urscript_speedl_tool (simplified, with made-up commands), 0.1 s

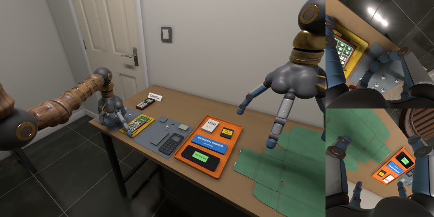R 334 313 397, 0 100 0, -78 0 63, 195, tips 0 -110 179, 109 0 179, 0 109 179, -109 0 179. L -290 546 724, 0 100 0, -70 0 -71, 7, tips 0 13 163, 141 0 161, 0 -13 163, -142 0 161. Base. Camera 1358, -3 53 85, 100 5 0

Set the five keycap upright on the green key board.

right: speedl(in_tool([0.000, 0.000, 0.000, 0.00, 0.00, 0.00]), a=5)
right: rq_move(0)
right: set_thumb([0.000, 0.000, 0.000])
right: set_index([0.000, 0.000, 0.000])
right: set_middle([0.000, 0.000, 0.000])
right: set_ring([0.000, 0.000, 0.000])
left: speedl(in_tool([0.010, -0.007, -0.110, 0.01, -0.09, -0.26]), a=5)
left: rq_move(248)
left: set_thumb([0.000, 0.000, 0.000])
left: set_index([0.000, 0.000, 0.000])
left: set_middle([0.000, 0.000, 0.000])
left: set_ring([0.000, 0.000, 0.000])
set_base([0.000, 0.000, 0.00])
